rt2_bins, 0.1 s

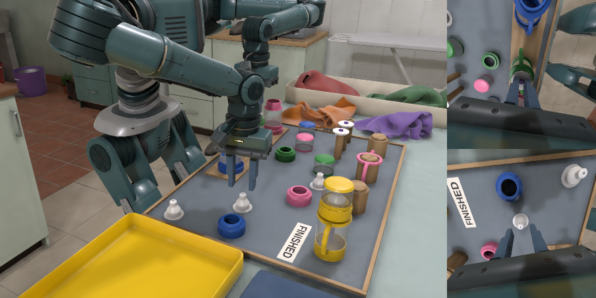R 389 -220 875, 0 0 -100, -99 -14 0, 34. L 292 58 935, 0 0 -100, -99 12 0, 11. Base. Camera 692 -854 1291, -43 79 -43, 88 48 0

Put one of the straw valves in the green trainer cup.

0 128 128 128 128 128 128 175 128 128 127 128 128 128 239 128 128 128
